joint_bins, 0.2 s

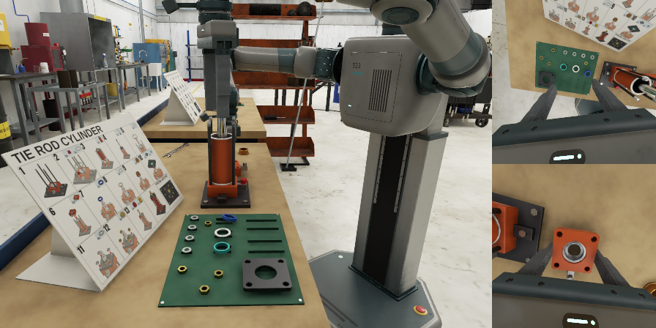R joints 100 58 -121 125 -100 68 -89, 474 -311 23, 0 0 -100, -39 -92 0, 92. L joints 112 14 -99 65 -70 95 -141, 707 66 318, 0 0 -100, -21 -98 0, 86. Torso joints 637. Base. Camera 1016 678 430, -50 -80 -33, -85 53 1

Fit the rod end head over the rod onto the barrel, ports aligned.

139 128 135 132 142 139 127 162 128 129 128 130 128 128 129 171 128 128 128 128
